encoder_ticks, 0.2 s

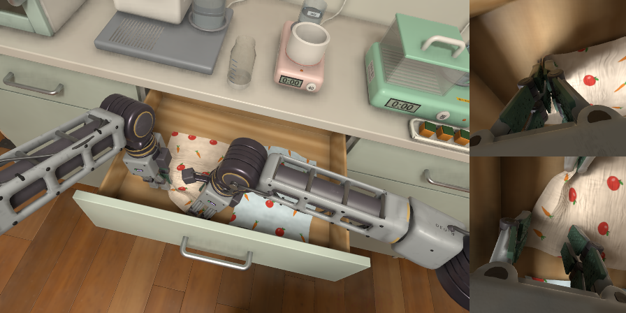R joints 75 -20 -90 59 -104 71 3, 464 348 709, 4 28 -96, 97 -23 -3, 57. L joints 104 82 -119 102 98 -72 -74, 495 466 709, 0 -17 -99, 100 -1 0, 3. Torso joints 165. Camera 188 304 1354, 55 -1 -83, 18 -98 13
2906,1820,1025,2723,867,2853,2081,57,3236,2983,692,3209,3167,1231,1205,3,165

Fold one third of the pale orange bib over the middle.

2907,1805,1010,2714,856,2853,2080,57,3236,2982,691,3209,3166,1232,1206,6,165
